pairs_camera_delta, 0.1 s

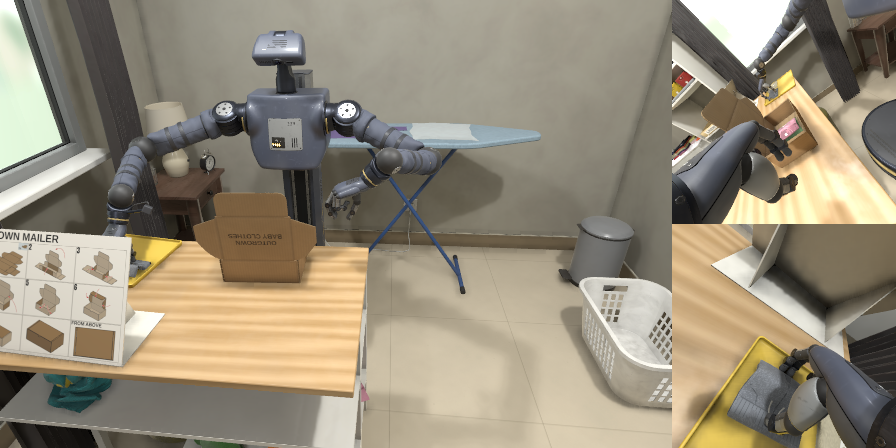R -662 134 1331, 6 82 56, -28 56 -78, 63, tips 15 6 124, 24 83 125, 6 84 125, -10 40 66, -22 39 60. L 18 -28 1276, -14 87 47, 99 16 1, 26, tips 15 -26 124, 23 -67 125, 6 -67 125, -10 -40 66, -21 -39 60. Base. Camera 745, -3 -88 -47

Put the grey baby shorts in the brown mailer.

R: position x=+0 y=+1 z=+3 rotation rx=-0.7 ry=-0.1 rz=+0.1 grip=-10 thumb thumb_x=+0 thumb_y=+6 thumb_z=+0 index index_x=+0 index_y=-5 index_z=+0 middle middle_x=+0 middle_y=-5 middle_z=+0 ring ring_x=+0 ring_y=+0 ring_z=+0 little little_x=+1 little_y=+0 little_z=-1 | L: position x=-1 y=+0 z=+0 grip=+1 thumb thumb_x=+0 thumb_y=-1 thumb_z=+0 index index_x=+0 index_y=+0 index_z=+0 middle middle_x=+0 middle_y=+0 middle_z=+0 ring ring_x=+0 ring_y=+0 ring_z=+0 little little_x=+0 little_y=+0 little_z=+0 | base forward=+0 left=+0 turn_left=+0.0
